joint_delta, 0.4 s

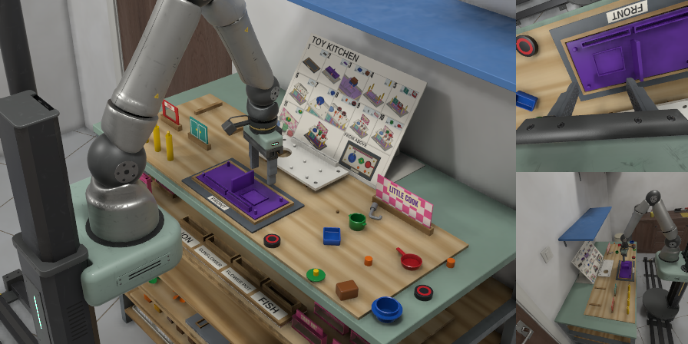R joints 10 24 12 129 -11 28 21, 425 6 107, 0 0 -100, 17 99 0, 72. Torso joints 550. Base. Camera -540 -1154 1094, 53 65 -55, 77 -64 0

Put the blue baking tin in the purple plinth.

R602550448444536501477500 B500500500
